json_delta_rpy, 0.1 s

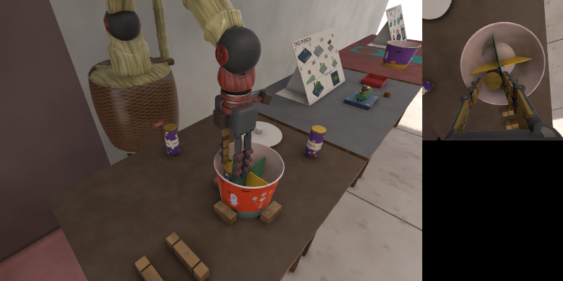R 702 -33 129, 0 0 -100, 99 -13 0, 50. Camera 1015 -343 528, -64 49 -59, 62 78 -2

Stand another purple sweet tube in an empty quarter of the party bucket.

{"arm": {"position": {"x": 0.1, "y": -0.7, "z": 8.9}, "grip": 0.43}}
